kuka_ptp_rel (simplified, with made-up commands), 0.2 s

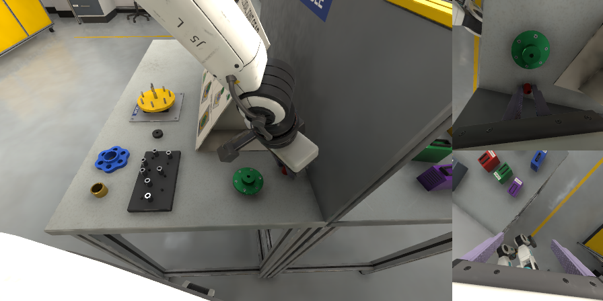R joints 154 69 -115 113 -55 114 -93, 310 -340 230, 0 0 -100, -64 -77 0, 128. L joints 140 -2 -138 113 -70 20 52, 435 -47 24, 32 -29 -90, 67 74 0, 26. Torso joints 241. Base. Head 15 49. Camera 145 21 387, 63 17 -76, 27 -96 0

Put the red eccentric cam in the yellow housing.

L: GRIP(0.4)
